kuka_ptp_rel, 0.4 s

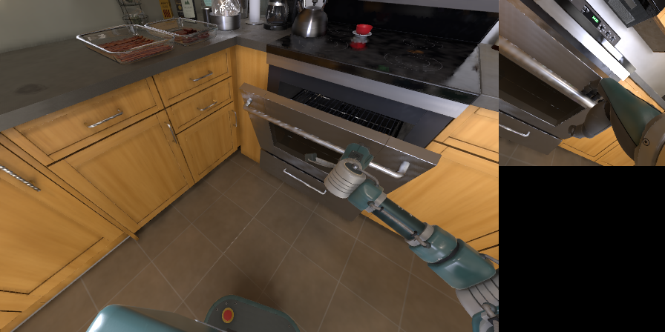R joints 50 44 -64 110 -6 -83 82, 633 -193 712, 49 -20 -85, 78 -33 53, 70, tips 15 4 124, 21 89 125, 4 90 125, -12 90 122, -28 87 110. Torso joints 461. Base. Head 16 49. Camera 130 18 1180, 63 18 -75, 27 -96 0

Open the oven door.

PTP_REL {A1 5.19, A2 0.16, A3 4.87, A4 6.64, A5 9.38, A6 -8.66, A7 -6.72}
GRIP(69.0)
SET_index({index_x 0.0, index_y 4.8, index_z -0.1})
SET_little({little_x 0.4, little_y 7.9, little_z -2.5})
